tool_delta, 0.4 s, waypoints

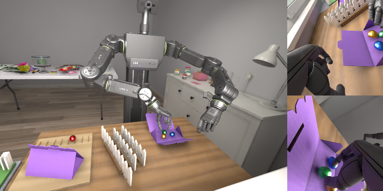R 138 387 587, 9 94 -32, 100 -10 -1, 15, tips 12 19 104, 12 57 106, 6 37 53, -9 35 47, -18 35 42. L 286 338 508, -4 100 5, 73 0 68, 31, tips 12 -9 91, 13 -69 91, 5 -37 62, -9 -33 56, -18 -33 50. Base. Camera 424, 2 35 94, 100 -7 0

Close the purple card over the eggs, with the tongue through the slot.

R510483431481502546508t500496500i500507499m499500509r500499507l500498505 L500500500t500500500m500501501r500500500l501500500
